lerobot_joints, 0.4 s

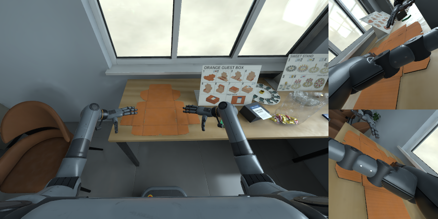R joints 10 22 0 91 66 -72 -60, 567 -225 809, 14 22 -97, 47 84 26, 96, tips 123 1 32, 33 143 96, 6 155 99, -22 144 97. L joints 10 25 4 88 70 -74 -64, 559 268 804, 13 -23 -96, -50 83 -26, 96, tips 124 -2 32, 33 -143 96, 6 -153 101, -22 -144 97. Torso joints 690. Base. Head -1 50. Camera 127 -1 1440, 64 -1 -77, -1 -100 0
{"right_j1.pos": 10.3, "right_j2.pos": 22.0, "right_j3.pos": 0.2, "right_j4.pos": 90.9, "right_j5.pos": 66.3, "right_j6.pos": -71.9, "right_j7.pos": -60.4, "right_grip.pos": 100, "right_thumb_x.pos": 123.3, "right_thumb_y.pos": 0.7, "right_thumb_z.pos": 31.5, "right_index_x.pos": 33.4, "right_index_y.pos": 143.0, "right_index_z.pos": 96.0, "right_middle_x.pos": 5.6, "right_middle_y.pos": 155.2, "right_middle_z.pos": 99.0, "right_ring_x.pos": -21.8, "right_ring_y.pos": 143.7, "right_ring_z.pos": 97.0, "left_j1.pos": 9.7, "left_j2.pos": 24.6, "left_j3.pos": 4.1, "left_j4.pos": 88.1, "left_j5.pos": 70.2, "left_j6.pos": -73.9, "left_j7.pos": -63.6, "left_grip.pos": 100, "left_thumb_x.pos": 124.1, "left_thumb_y.pos": -1.9, "left_thumb_z.pos": 32.1, "left_index_x.pos": 33.3, "left_index_y.pos": -142.7, "left_index_z.pos": 96.4, "left_middle_x.pos": 5.6, "left_middle_y.pos": -152.7, "left_middle_z.pos": 101.3, "left_ring_x.pos": -21.9, "left_ring_y.pos": -144.3, "left_ring_z.pos": 96.7, "t1.pos": 689.8, "forward.pos": 0.0, "left.pos": 0.0, "turn_left.pos": 0.0, "pan.pos": -0.6, "tilt.pos": 50.1}

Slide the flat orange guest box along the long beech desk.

{"right_j1.pos": 13.6, "right_j2.pos": 19.1, "right_j3.pos": -2.6, "right_j4.pos": 78.6, "right_j5.pos": 66.4, "right_j6.pos": -65.6, "right_j7.pos": -68.3, "right_grip.pos": 100, "right_thumb_x.pos": 123.3, "right_thumb_y.pos": 0.8, "right_thumb_z.pos": 31.5, "right_index_x.pos": 33.6, "right_index_y.pos": 142.9, "right_index_z.pos": 96.1, "right_middle_x.pos": 5.6, "right_middle_y.pos": 155.6, "right_middle_z.pos": 98.4, "right_ring_x.pos": -21.9, "right_ring_y.pos": 143.7, "right_ring_z.pos": 97.0, "left_j1.pos": 13.1, "left_j2.pos": 21.9, "left_j3.pos": 1.2, "left_j4.pos": 76.1, "left_j5.pos": 69.8, "left_j6.pos": -68.2, "left_j7.pos": -71.6, "left_grip.pos": 100, "left_thumb_x.pos": 124.2, "left_thumb_y.pos": -0.1, "left_thumb_z.pos": 31.7, "left_index_x.pos": 33.6, "left_index_y.pos": -142.7, "left_index_z.pos": 96.4, "left_middle_x.pos": 5.6, "left_middle_y.pos": -153.1, "left_middle_z.pos": 100.9, "left_ring_x.pos": -21.8, "left_ring_y.pos": -143.9, "left_ring_z.pos": 97.3, "t1.pos": 689.9, "forward.pos": 0.0, "left.pos": 0.0, "turn_left.pos": 0.0, "pan.pos": -0.6, "tilt.pos": 50.1}
